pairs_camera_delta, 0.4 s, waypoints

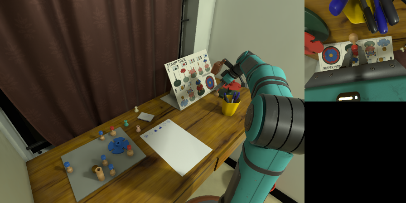R 401 -86 983, -36 52 77, -66 44 -61, 17. Camera 617, -4 -83 -56

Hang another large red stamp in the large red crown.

position x=+80 y=-10 z=+43 rotation rx=+0.0 ry=+0.9 rz=+0.2 grip=-17
